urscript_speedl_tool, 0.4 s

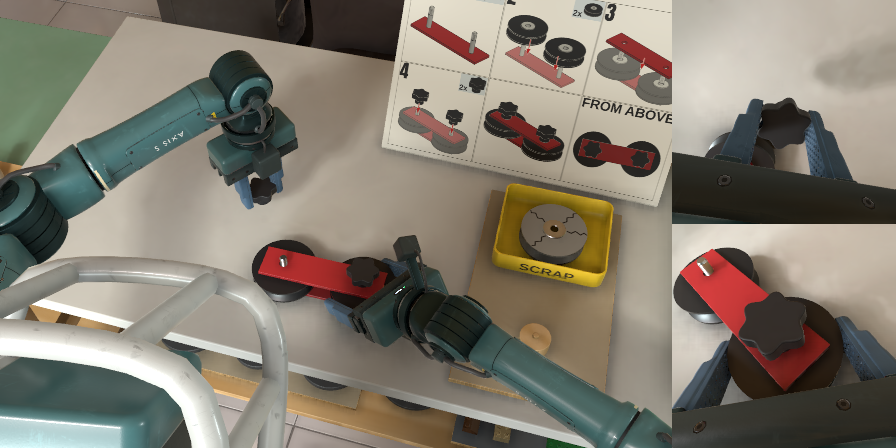R 5 902 570, -52 57 64, 78 0 63, 89. L -135 856 704, 1 100 1, 81 -1 58, 38. Camera 922, -3 80 60, 100 3 0

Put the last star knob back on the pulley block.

speedl(in_tool([0.000, 0.000, 0.000, 0.00, 0.00, 0.00]), a=5) # right
rq_move(68) # right
speedl(in_tool([-0.188, -0.058, -0.027, 0.00, -0.01, -1.24]), a=5) # left
rq_move(185) # left
